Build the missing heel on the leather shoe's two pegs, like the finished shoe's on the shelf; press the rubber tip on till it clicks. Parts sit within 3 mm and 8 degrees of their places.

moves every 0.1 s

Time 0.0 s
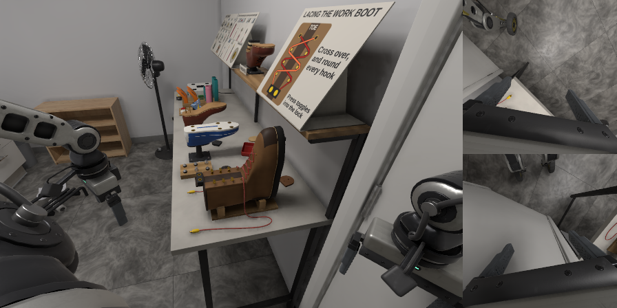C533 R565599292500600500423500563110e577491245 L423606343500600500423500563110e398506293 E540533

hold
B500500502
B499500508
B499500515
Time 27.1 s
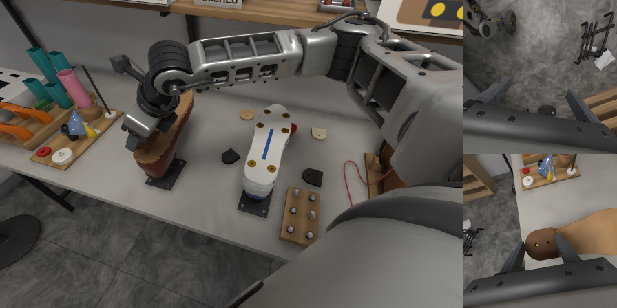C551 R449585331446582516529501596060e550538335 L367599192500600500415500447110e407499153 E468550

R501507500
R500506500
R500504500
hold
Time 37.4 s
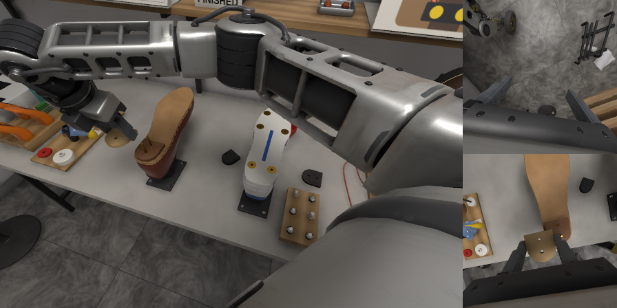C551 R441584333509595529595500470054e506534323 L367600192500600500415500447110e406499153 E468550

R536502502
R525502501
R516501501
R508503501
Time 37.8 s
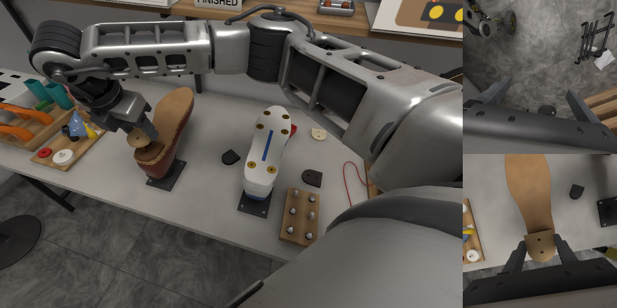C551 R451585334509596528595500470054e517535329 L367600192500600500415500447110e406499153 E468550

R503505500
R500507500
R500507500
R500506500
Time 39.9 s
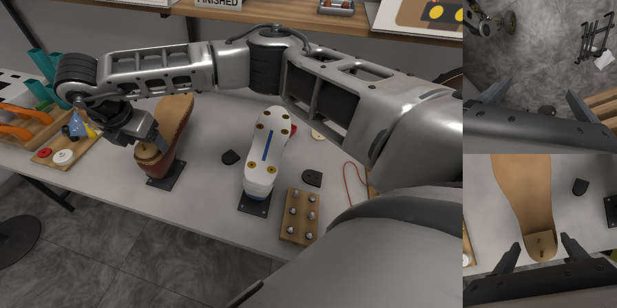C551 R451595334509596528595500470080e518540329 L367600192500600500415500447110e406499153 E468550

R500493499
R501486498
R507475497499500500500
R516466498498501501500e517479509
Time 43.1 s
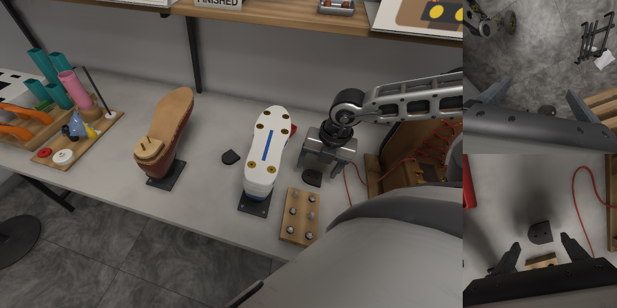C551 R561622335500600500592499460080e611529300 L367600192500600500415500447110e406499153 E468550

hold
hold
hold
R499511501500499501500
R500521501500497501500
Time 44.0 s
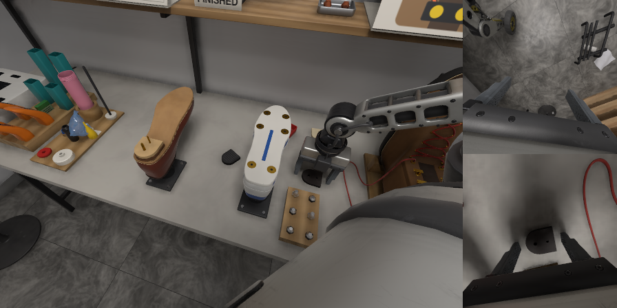C551 R561630335500600500593500463080e609532304 L367600192500600500415500447110e406499153 E468550

hold
hold
hold
R500500500500500500460
R500500500500500500460
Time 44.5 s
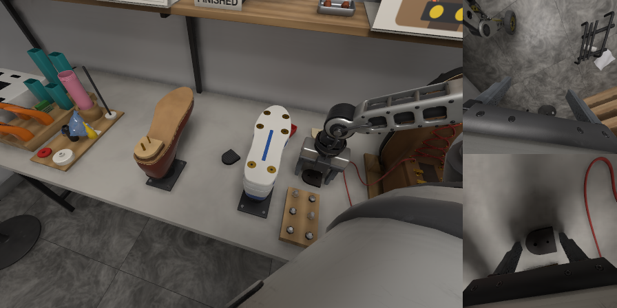C551 R561631335500600500593500463059e609532304 L367600192500600500415500447110e406499153 E468550

R500500500500500500460
R500500500500500500490
R500497500500500500490
R500491500500500500490
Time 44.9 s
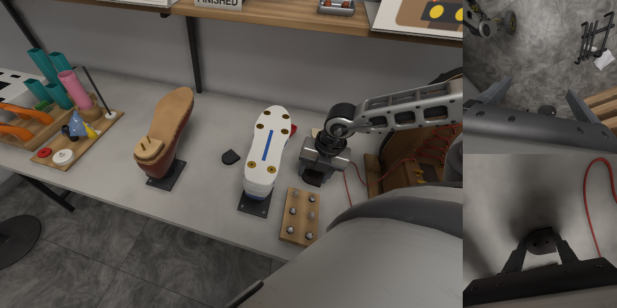C551 R561630335500600500593500463055e609532304 L367600192500600500415500447110e406499153 E468550

R500485500
R500481500
R500484500
hold
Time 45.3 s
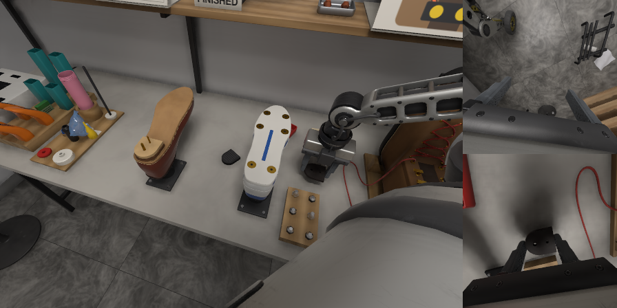C551 R561624335500600500593500463055e611529301 L367600192500600500415500447110e406499153 E468550

R500499500
hold
hold
R499491498500496500500
R498480497501491499500
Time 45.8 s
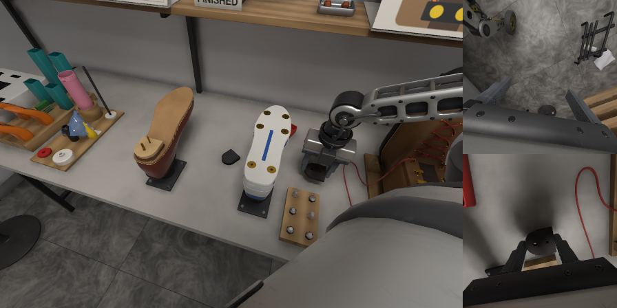C551 R561623335500600500593500463055e611529300 L367600192500600500415500447110e406499153 E468550

R497465495501484499500e510494485
R496454494501479500500e511494480
R493449493501476500500
R490448494501475500500
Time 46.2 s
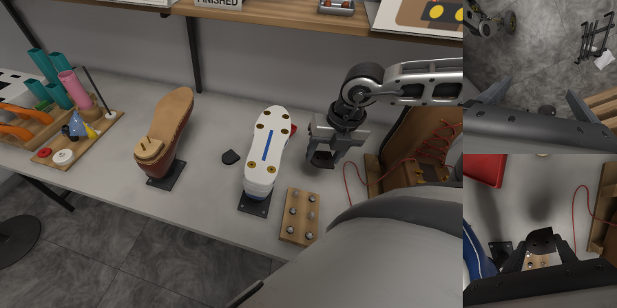C551 R558604332500600502600500493055e615526293 L367600192500600500415500447110e406499153 E468550

R483450496500475500500
R476453499499476500500
R466462503499477500500
R457471506499479500500
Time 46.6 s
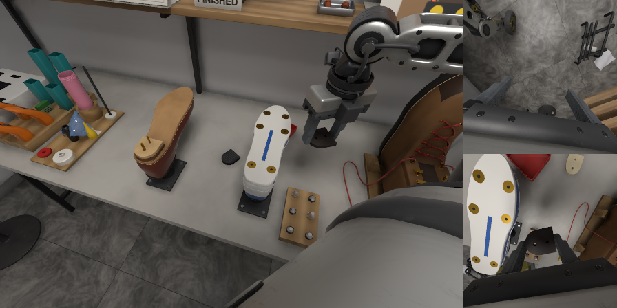C551 R549584332499600502596500528055e613527297 L367600192500600500415500447110e406499153 E468550

R451479509499481499500
R449486511499483499500
R447491511499485500500
R447493511500485501500e455503539
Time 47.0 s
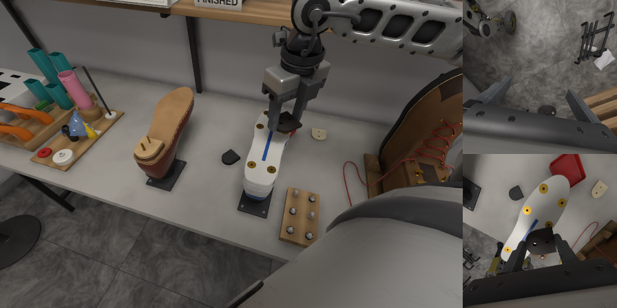C551 R527577336500600500586500552055e596531318 L367600192500600500415500447110e406499153 E468550

R447495510501485501500e455500533
R447496510501484501500
R446497510501484502500
R446498510502484502500
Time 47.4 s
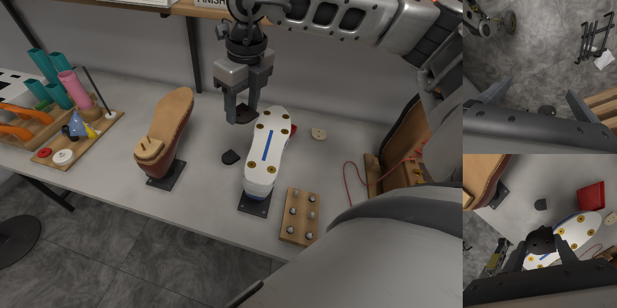C551 R504575340499600501571501570055e576531330 L367600192500600500415500447110e406499153 E468550

R446499510502484502500
R446500509501483502500
R447503510501483501500
R448507510501483501500
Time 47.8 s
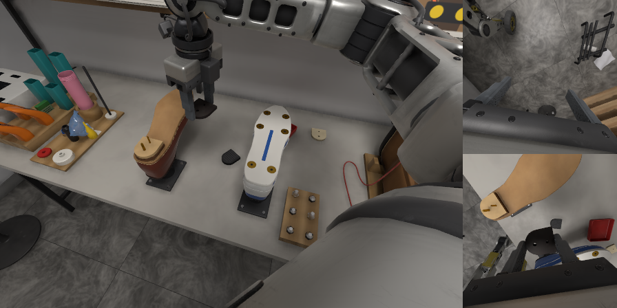C551 R481576344497600501551500586055e553532336 L367600192500600500415500447110e406499153 E468550

R453514509500484499500
R461520508499485498500
R475519506499489498500
R488514504500494499500
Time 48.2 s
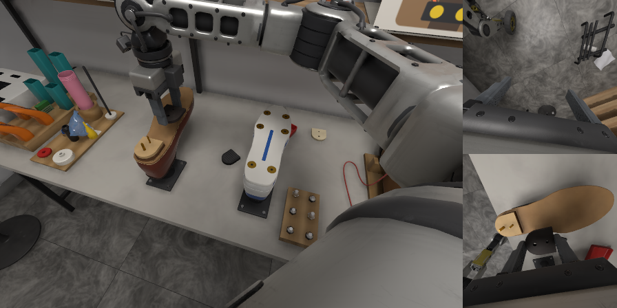C551 R464582347500600499532501595055e535534335 L367600192500600500415500447110e406499153 E468550

R497507502500498499500
R499503500
hold
hold
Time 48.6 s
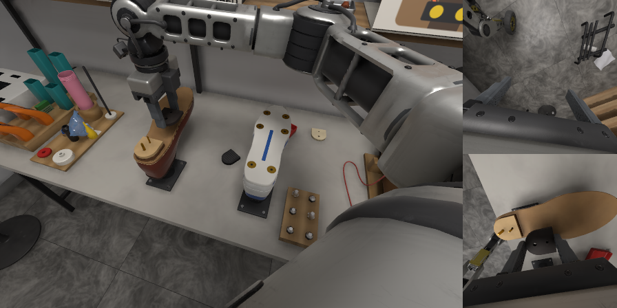C551 R463584347500600499530500595055e533534334 L367600192500600500415500447110e406499153 E468550

R489501486
R477502472
R473502468
R477502473
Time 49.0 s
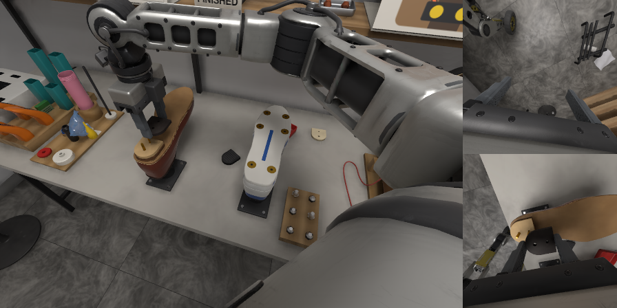C551 R455585338501600500530500595055e527535333 L367600192500600500415500447110e406499153 E468550

R484502481
R490501488
R495503494
R499505498
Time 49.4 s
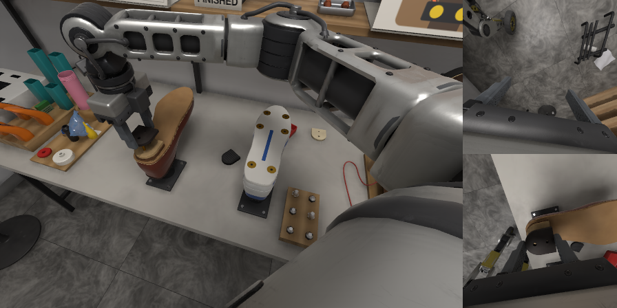C551 R450586332501600499530500595055e522536331 L367600192500600500415500447110e406499153 E468550

R500506500
R500506501
R500507500
R500507500
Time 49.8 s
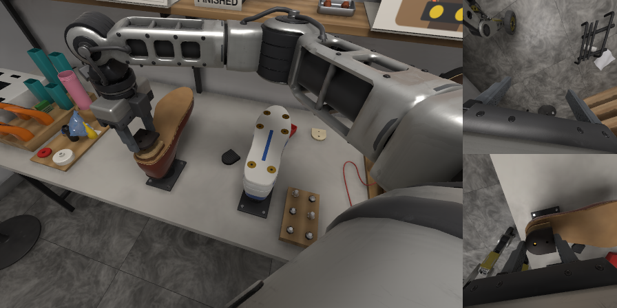C551 R450588332501600499530500595055e522537331 L367600192500600500415500447110e406499153 E468550

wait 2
R500500500
hold
R500501500
R500505500
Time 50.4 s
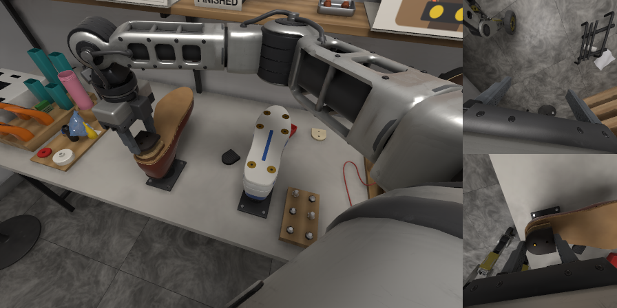C551 R450590332500600499530500595055e522537331 L367600192500600500415500447110e406499153 E468550

R500509500
R500509500
R500506500
hold
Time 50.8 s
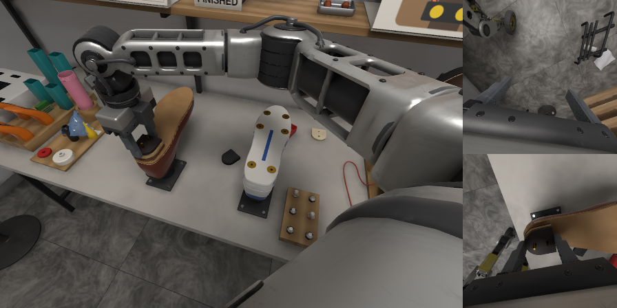C551 R450593332500600499530500595055e522539331 L367600192500600500415500447110e406499153 E468550

hold
R500501500500500500523
hold
hold
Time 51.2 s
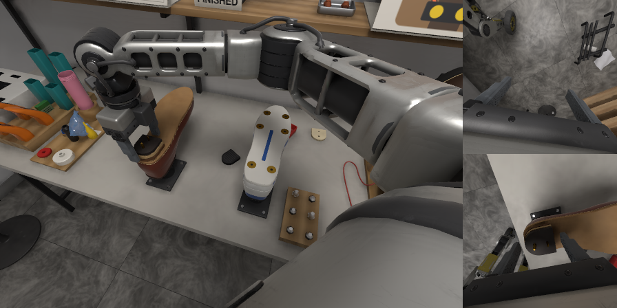C551 R450593332500600500530500595078e522539331 L367600192500600500415500447110e406499153 E468550

hold
R500499500
R500493500
R501486501500501501500
R508475505501501504500
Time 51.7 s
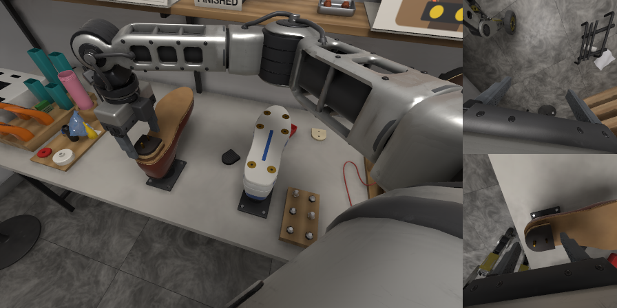C551 R451589332499600500531501595078e523538331 L367600192500600500415500447110e406499153 E468550

R516467510503502508500
R529472516504503512500
R540482520505504516500
R547491521506504516500
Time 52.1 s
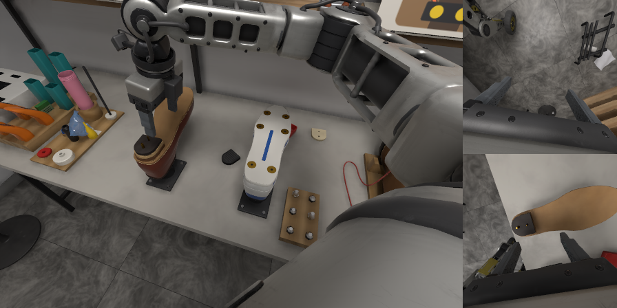C551 R465579339480598507535500594078e543535335 L367600192500600500415500447110e406499153 E468550

R548495519506503514500
R549498516505502512500
R551499514504501511500
R553500512503501508500
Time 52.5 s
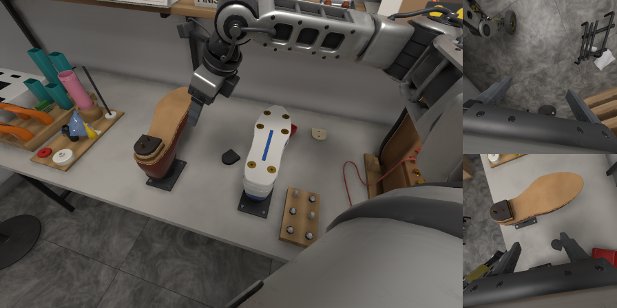C551 R486578346463592515538500593078e574537330 L367600192500600500415500447110e406499153 E468550

R553500509502500506500
R553500507501499504500
R554501505501499502500
R555503503
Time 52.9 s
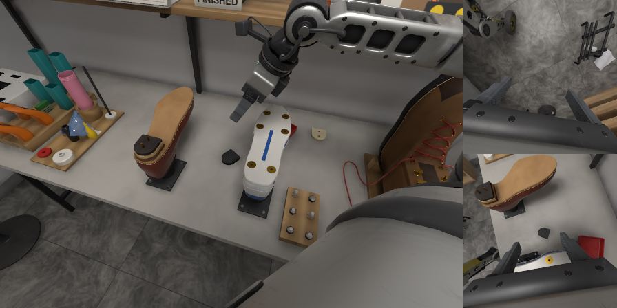C551 R509578349458589517537500593078e598533316 L367600192500600500415500447110e406499153 E468550

R555504502499499499500
R555505501499498497500
R555507500498498496500
R556510499497498494500
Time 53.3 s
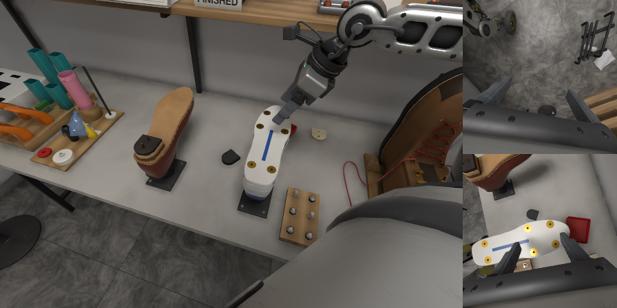C551 R533580349461591514535500594078e611527300 L367600192500600500415500447110e406499153 E468550

R556514498497499492500e514493474
R554518497496499489500e510495479
R553522497495499487500
R551530497494500483500
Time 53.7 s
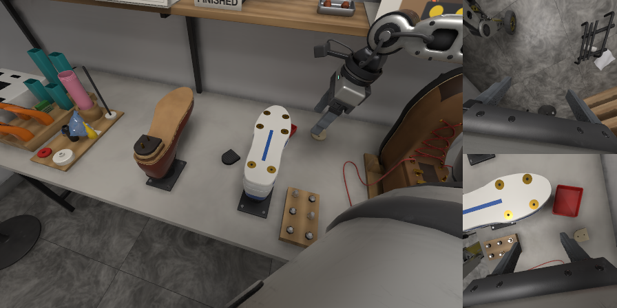C551 R557589348477597508533501594078e616524291 L367600192500600500415500447110e406499153 E468550

R547535498493500481500
R542541500492501479500
R537544504492501478500
R530545511493500478500
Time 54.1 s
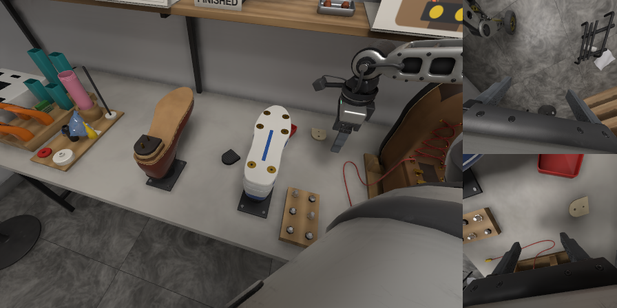C551 R573604349503600498534501594078e613525297 L367600192500600500415500447110e406499153 E468550

R522544520494499481500
R513535533496497487500
R504523545499494494500
R497511551501492502500
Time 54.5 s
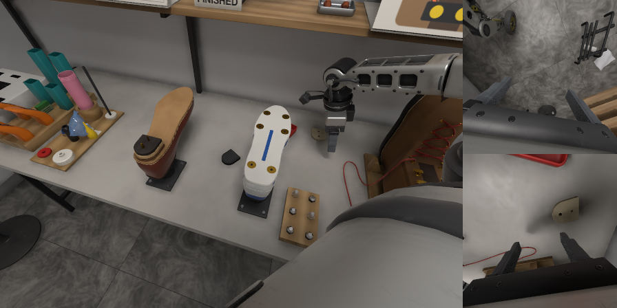C551 R579620364523597492529501596078e603536311 L367600192500600500415500447110e406499153 E468550

R493504550503491507500
R493503538503493507500
R494503524503496505500
R496502512502498503500
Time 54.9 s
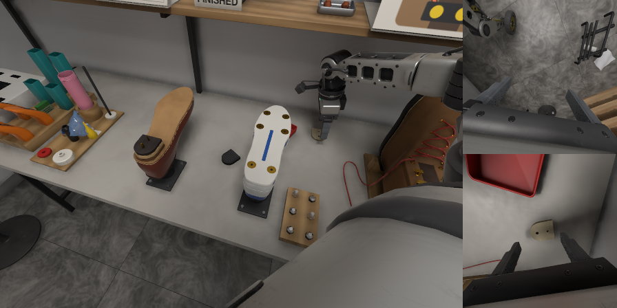C551 R577622378515599496520501598078e595541318 L367600192500600500415500447110e406499153 E468550

hold
hold
hold
R501510501500503500500
R502520501500505500500e493505504
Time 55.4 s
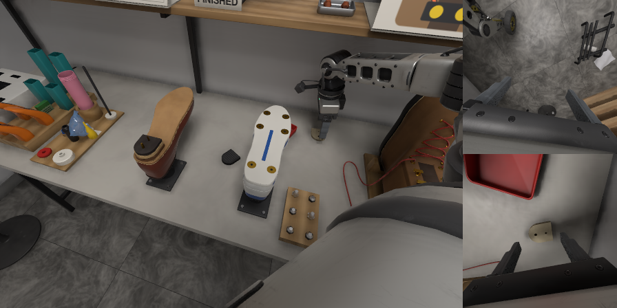C551 R577623379515599497522500598078e594542318 L367600192500600500415500447110e406499153 E468550

R501521501
R500514501
R501509499
R500506500
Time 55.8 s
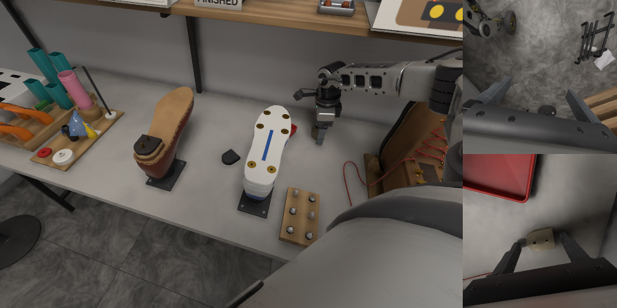C551 R577630379514599496524500597078e591544320 L367600192500600500415500447110e406499153 E468550

hold
hold
hold
R501500500500501500460
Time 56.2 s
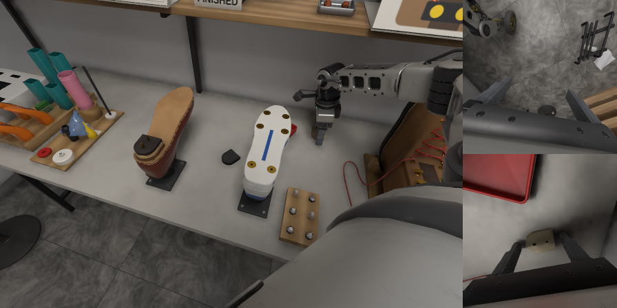C551 R577631379514599496524500597078e591545320 L367600192500600500415500447110e406499153 E468550

R501500500500501500460
R500500500500500500460
R500500499500499500490
R500497500500500500490
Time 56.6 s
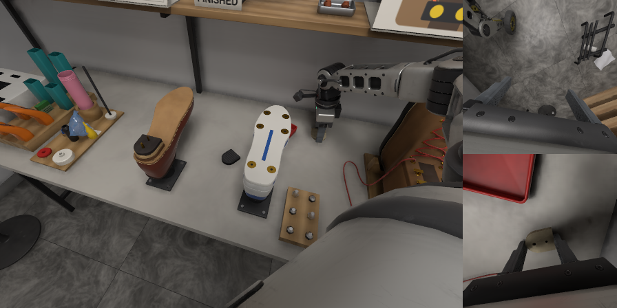C551 R577631379514599496524500597053e591545320 L367600192500600500415500447110e406499153 E468550

R500491500500500500490
R499485500
R498481500
R498484501
